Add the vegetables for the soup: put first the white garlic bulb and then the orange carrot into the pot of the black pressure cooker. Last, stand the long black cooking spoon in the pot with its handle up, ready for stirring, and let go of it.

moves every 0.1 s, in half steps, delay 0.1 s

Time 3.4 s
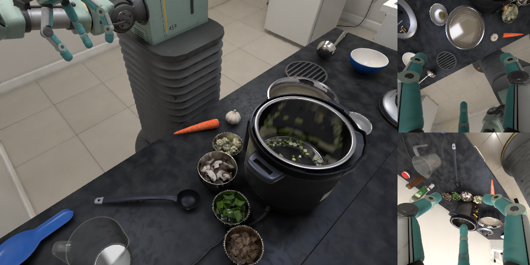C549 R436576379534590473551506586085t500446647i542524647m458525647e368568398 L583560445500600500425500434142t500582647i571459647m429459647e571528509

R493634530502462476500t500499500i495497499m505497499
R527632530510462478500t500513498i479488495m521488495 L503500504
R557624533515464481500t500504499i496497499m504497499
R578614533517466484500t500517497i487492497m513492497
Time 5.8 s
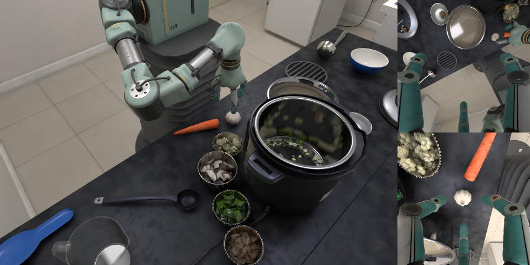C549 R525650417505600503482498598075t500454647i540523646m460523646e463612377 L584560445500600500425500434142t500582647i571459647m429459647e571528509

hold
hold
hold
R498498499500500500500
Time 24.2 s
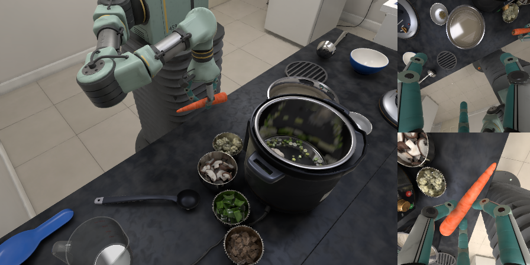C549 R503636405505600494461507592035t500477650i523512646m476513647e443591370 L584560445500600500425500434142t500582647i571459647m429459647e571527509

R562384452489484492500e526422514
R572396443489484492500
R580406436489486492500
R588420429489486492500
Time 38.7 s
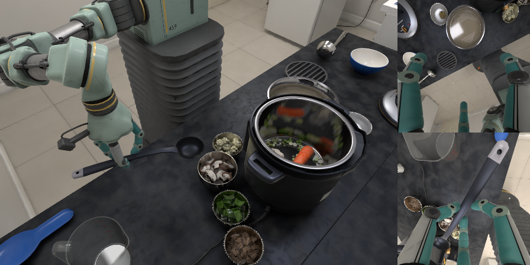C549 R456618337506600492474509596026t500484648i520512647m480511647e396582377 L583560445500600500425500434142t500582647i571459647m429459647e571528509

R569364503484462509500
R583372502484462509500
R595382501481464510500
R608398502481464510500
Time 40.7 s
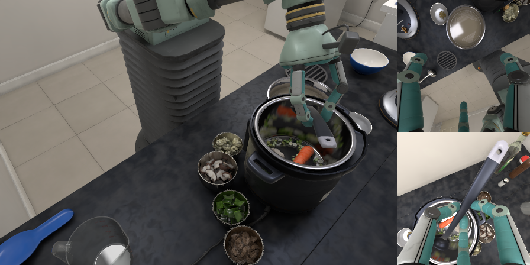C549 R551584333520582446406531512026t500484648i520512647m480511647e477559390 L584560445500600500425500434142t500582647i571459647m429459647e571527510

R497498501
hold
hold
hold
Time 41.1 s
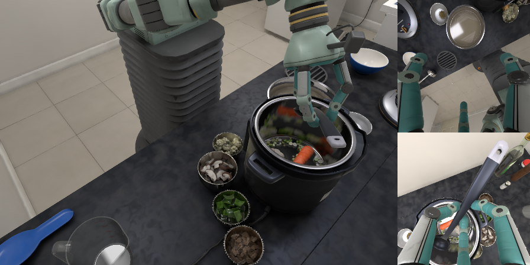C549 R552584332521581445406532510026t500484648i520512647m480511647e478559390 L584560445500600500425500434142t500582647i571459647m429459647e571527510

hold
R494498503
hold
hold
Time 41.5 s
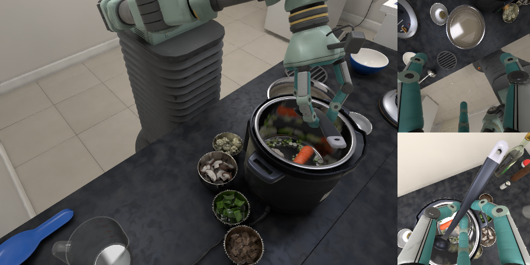C549 R552584332522581445406532510026t500484648i520512647m480511647e477559390 L584560445500600500425500434142t500582647i571459647m429459647e571527510

hold
hold
hold
hold
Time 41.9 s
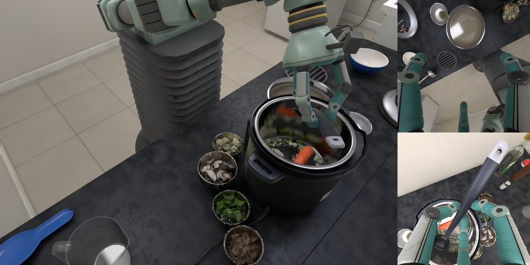C549 R552584332522581445406532510026t500484648i520512647m480511647e477559390 L584560445500600500425500434142t500582647i571459647m429459647e571527510

hold
hold
hold
hold
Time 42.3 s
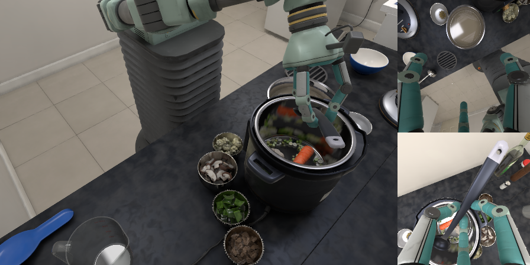C549 R552584332522581445406532510026t500484648i520512647m480511647e477559390 L584560445500600500425500434142t500582647i571459647m429459647e571527510

hold
hold
hold
hold
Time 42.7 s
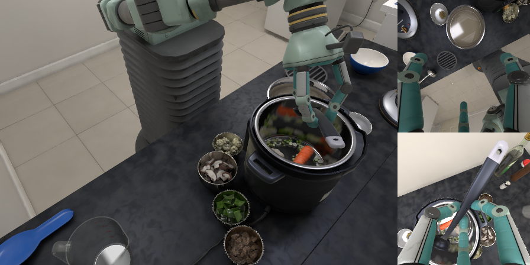C549 R552584332522581445406532510026t500484648i520512647m480511647e477559390 L584560445500600500425500434142t500582647i571459647m429459647e571527510

hold
hold
hold
hold
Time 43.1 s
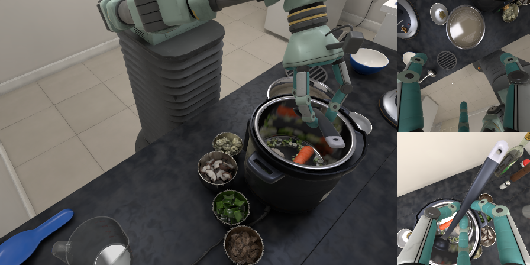C549 R552584332522581445406532510026t500484648i520512647m480511647e477559390 L584560445500600500425500434142t500582647i571459647m429459647e571527510

hold
hold
hold
hold
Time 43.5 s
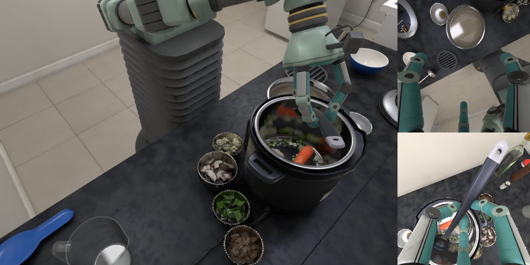C549 R552584332522581445406532510026t500484648i520512647m480511647e477559390 L584560445500600500425500434142t500582647i571459647m429459647e571527510

hold
hold
hold
hold
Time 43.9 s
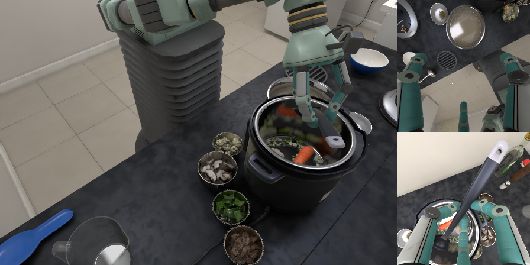C549 R552584332522581445406532510026t500484648i520512647m480511647e477559390 L584560445500600500425500434142t500582647i571459647m429459647e571527510

hold
hold
hold
hold
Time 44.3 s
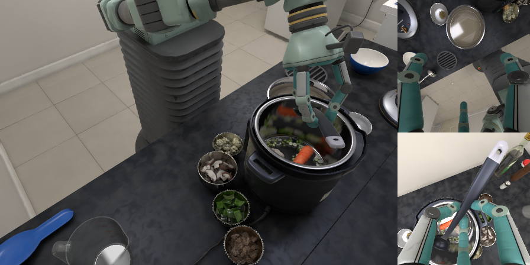C549 R552584332522581445406532510026t500484648i520512647m480511647e477559390 L584560445500600500425500434142t500582647i571459647m429459647e571527510

hold
hold
hold
hold
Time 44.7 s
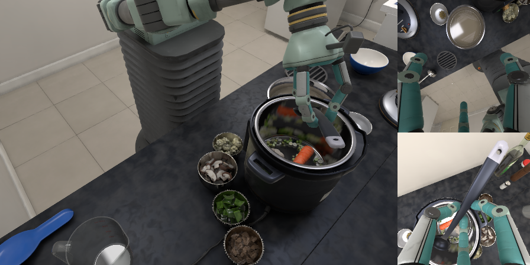C549 R552584332522581445406532510026t500484648i520512647m480511647e477559390 L584560445500600500425500434142t500582647i571459647m429459647e571527510

hold
hold
hold
hold
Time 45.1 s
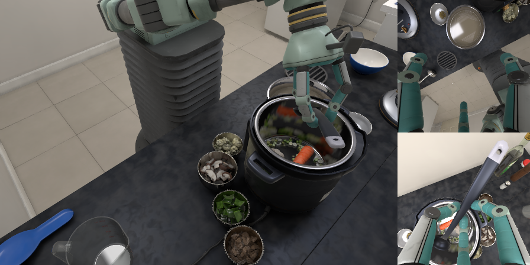C549 R552584332522581445406532510026t500484648i520512647m480511647e477559390 L584560445500600500425500434142t500582647i571459647m429459647e571527510

hold
hold
hold
hold
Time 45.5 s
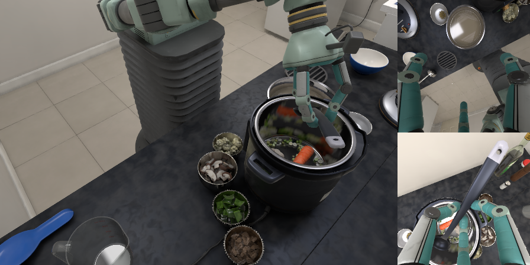C549 R552584332522581445406532510026t500484648i520512647m480511647e477559390 L584560445500600500425500434142t500582647i571459647m429459647e571527510

hold
hold
hold
hold
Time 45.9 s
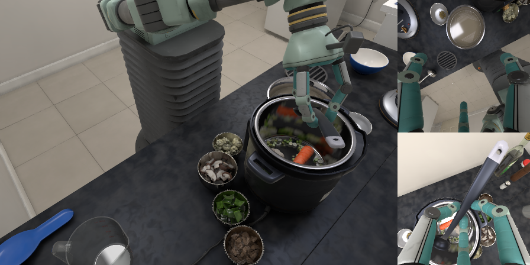C549 R552584332522581445406532510026t500484648i520512647m480511647e477559390 L584560445500600500425500434142t500582647i571459647m429459647e571527510

hold
hold
hold
hold
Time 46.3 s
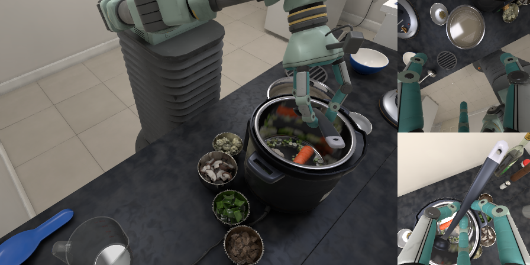C549 R552584332522581445406532510026t500484648i520512647m480511647e477559390 L584560445500600500425500434142t500582647i571459647m429459647e571527510

hold
hold
hold
hold
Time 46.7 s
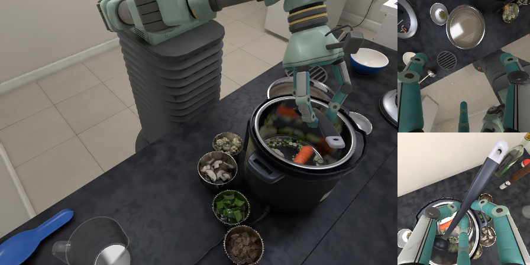C549 R552584332522581445406532510026t500484648i520512647m480511647e477559390 L584560445500600500425500434142t500582647i571459647m429459647e571527510

hold
hold
hold
hold
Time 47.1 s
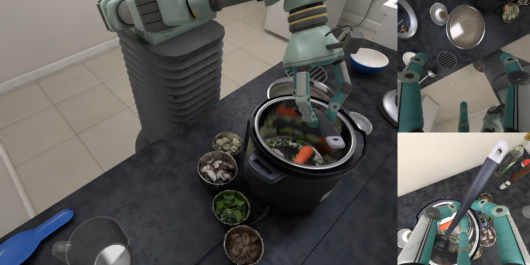C549 R552584332522581445406532510026t500484648i520512647m480511647e477559390 L584560445500600500425500434142t500582647i571459647m429459647e571527510

hold
hold
hold
hold
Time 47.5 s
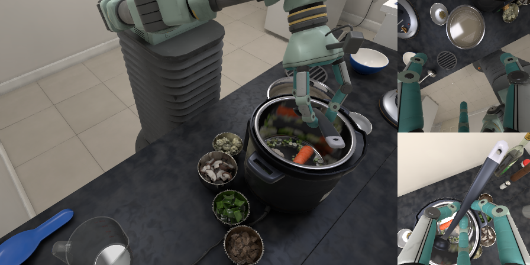C549 R552584332522581445406532510026t500484648i520512647m480511647e477559390 L584560445500600500425500434142t500582647i571459647m429459647e571527510

hold
hold
hold
hold
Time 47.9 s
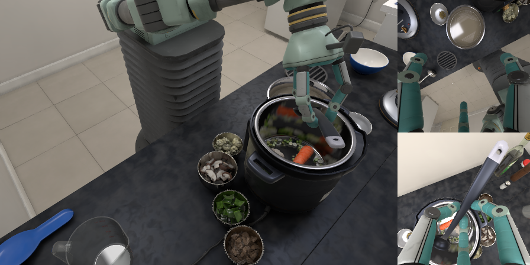C549 R552584332522581445406532510026t500484648i520512647m480511647e477559390 L584560445500600500425500434142t500582647i571459647m429459647e571527510

hold
hold
hold
hold
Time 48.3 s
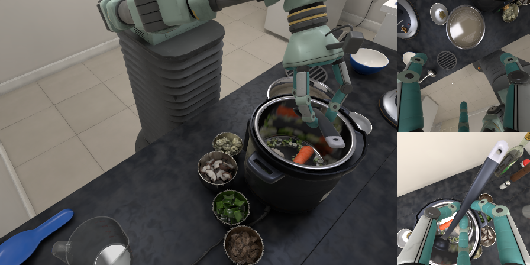C549 R552584332522581445406532510026t500484648i520512647m480511647e477559390 L584560445500600500425500434142t500582647i571459647m429459647e571527510

hold
hold
hold
hold
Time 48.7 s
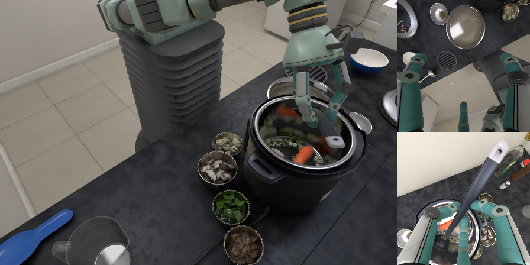C549 R552584332522581445406532510026t500484648i520512647m480511647e477559390 L584560445500600500425500434142t500582647i571459647m429459647e571527510

R500520509500504504500
R505546516501508512500
R511584526501514519500
R515610535501518523500
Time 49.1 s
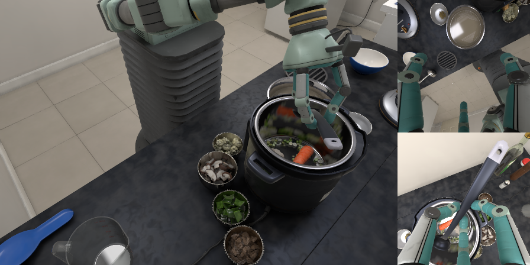C549 R552587333519581445405530511026t500484648i520512647m480511647e478560390 L584560445500600500425500434142t500582647i571459647m429459647e571527510

R517626541501520528500
R517630543501522528500
R515620540501516523500
R511604538501510514500
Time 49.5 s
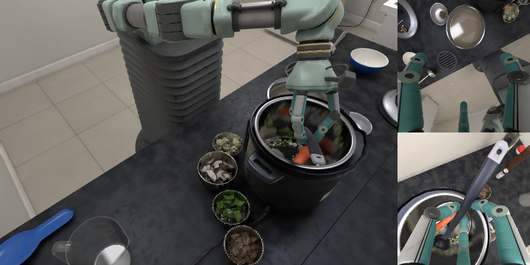C549 R555606338501583444404516522026t500484648i520512647m480511647e488568394 L584560445500600500425500434142t500582647i571459647m429459647e571527510

R506580531501506507500
R501558523
R499534515
hold
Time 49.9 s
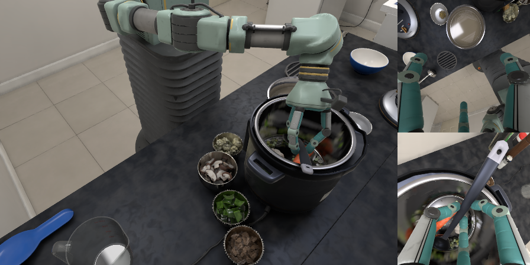C549 R557621344493583445404510526026t500484648i520512647m480511647e493576396 L584560445500600500425500434142t500582647i571459647m429459647e571527510

hold
hold
hold
hold
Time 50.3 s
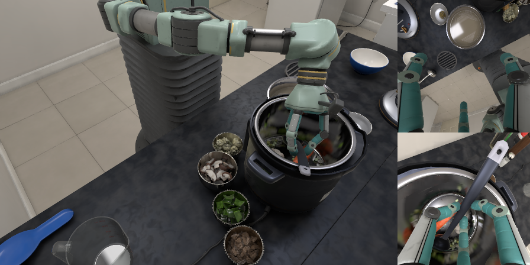C549 R557623344493583445404509527026t500484648i520512647m480511647e493577396 L584560445500600500425500434142t500582647i571459647m429459647e571527510

hold
hold
hold
hold
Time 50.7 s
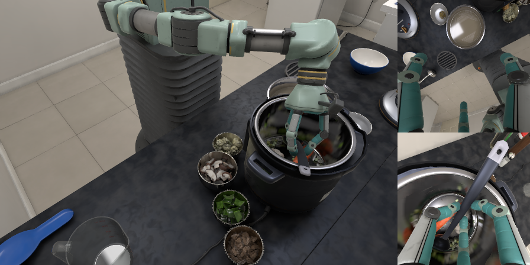C549 R557623344493583445404509527026t500484648i520512647m480511647e493577396 L584560445500600500425500434142t500582647i571459647m429459647e571527510

hold
hold
R495498502t500513494i500499500m501500500
R495500502t500506498i500499500
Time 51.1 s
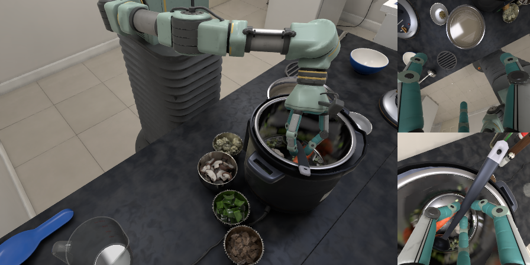C549 R557623344493583445404509527026t500484648i520512647m480511647e493577396 L584560445500600500425500434142t500582647i571459647m429459647e571527510

Rt500499500i500499500m500499500
R496500503t500496500i501499499m498498499
R496498503t500496500i502500499m497499499
R496494503t500496500i504501500m496501500
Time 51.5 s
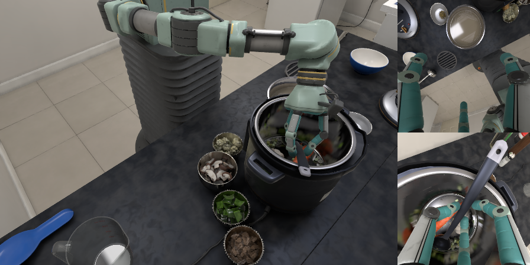C549 R557624344493583445404509527029t500482648i521514647m479513647e493577396 L584560445500600500425500434142t500582647i571459647m429459647e571527510

R497482505t500486499i509504500m491505500
R495468509503500499500t500480499i515508500m485508500
R495454513505500498500t500482499i514507500m486508500
R491440518513500498500t500490499i507504500m493504500
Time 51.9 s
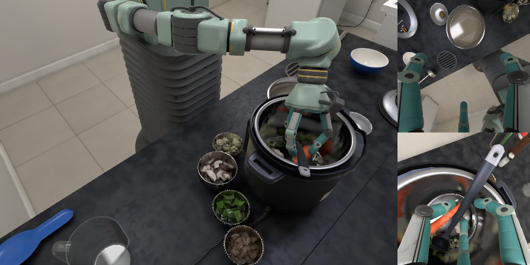C549 R557622345493583445404509527050t500469648i529517647m470517647e493576396 L584560445500600500425500434142t500582647i571459647m429459647e571527510

R481418526520500497500i501500500m500501500
R469396536529500497500m502499500
R456382544534500496500
R444380549537500495500
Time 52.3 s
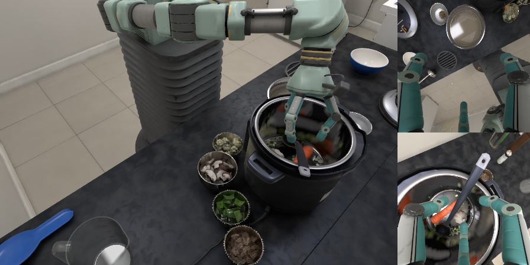C549 R556611348494588453404508528066t500459647i536520647m464521647e492568398 L584560445500600500425500434142t500582647i571459647m429459647e571527510

R438380553537500495500
R436386552537500495500
R443400547531500497500
R452422538524500497500
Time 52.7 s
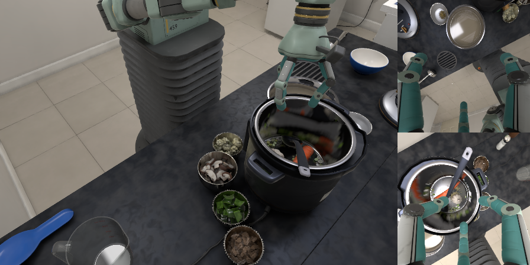C549 R547592357496596471404505529065t500459647i536520647m465520647e486555399 L584560445500600500425500434142t500582647i571459647m429459647e571527510

R468450526515500497500
hold
R492490507504500500500
R495496504
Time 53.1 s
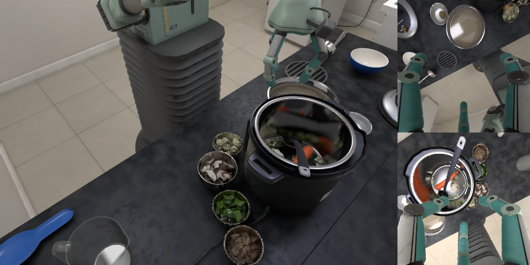C549 R542582361498598482404504529065t500459647i536520647m465520647e483549400 L584560445500600500425500434142t500582647i571459647m429459647e571527510

hold
hold
R494500503
hold
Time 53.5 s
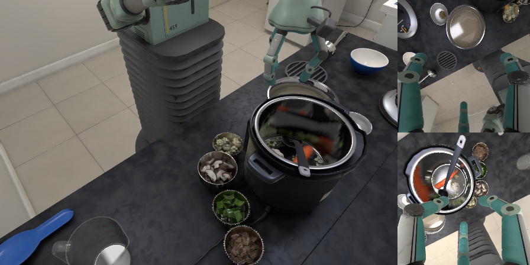C549 R542581362498599483404503529065t500459647i536520647m465520647e484549401 L584560445500600500425500434142t500582647i571459647m429459647e571527510

hold
hold
hold
hold
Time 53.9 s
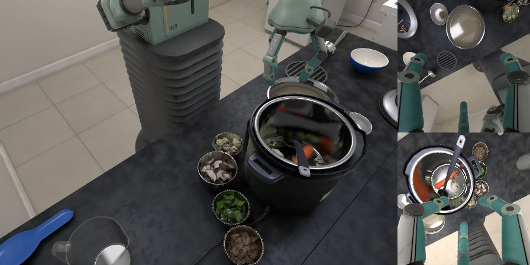C549 R542581362498599483404503529065t500459647i536520647m465520647e484549401 L584560445500600500425500434142t500582647i571459647m429459647e571527510

hold
hold
hold
hold
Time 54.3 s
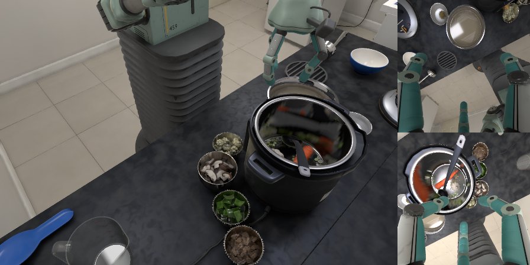C549 R542582362498599483404503529065t500459647i536520647m465520647e484549401 L584560445500600500425500434142t500582647i571459647m429459647e571527510

hold
hold
hold
hold
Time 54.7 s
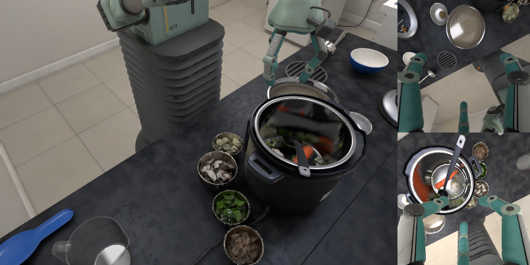C549 R542582362498599483404503529065t500459647i536520647m465520647e484549401 L584560445500600500425500434142t500582647i571459647m429459647e571527510

hold
hold
hold
hold
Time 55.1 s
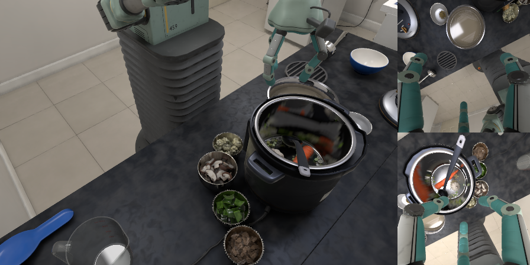C549 R542582362498599483404503529065t500459647i536520647m465520647e484549401 L584560445500600500425500434142t500582647i571459647m429459647e571527510

done
